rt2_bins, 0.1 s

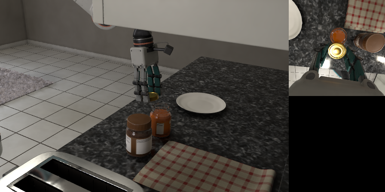R 694 -276 139, 10 -13 -99, -77 -64 0, 59. Camera 438 -1158 533, 24 88 -40, 97 -25 2

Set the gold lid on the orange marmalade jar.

0 128 128 128 128 128 128 151
